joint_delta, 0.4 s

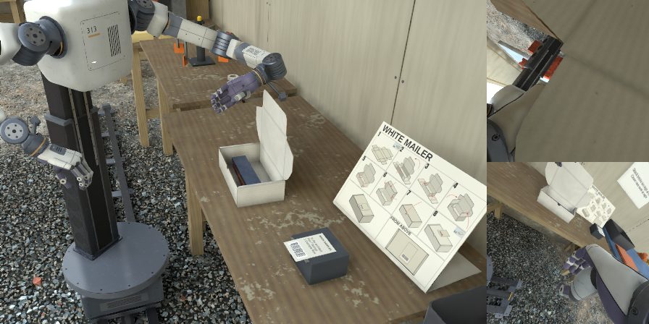R joints 36 106 -85 137 34 -7 29, 297 -319 143, 8 6 -99, 77 63 10, 32, tips 15 23 124, 20 70 126, 4 70 126, -12 71 121, -28 73 109. L joints 53 47 -54 82 131 -94 152, 501 142 266, 4 -100 -5, 80 0 60, 67, tips 15 -6 124, 21 -87 125, 5 -88 126, -12 -88 122, -27 -90 109. Torso joints 763. Base. Camera 1292 -987 883, -46 72 -52, 84 54 1

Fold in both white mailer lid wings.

R496500503498502503498501t499501500i500500500m500501500r500499500l500500500 L501499499500499500501499t500500500i500500500r500499500l500500500 B522482555
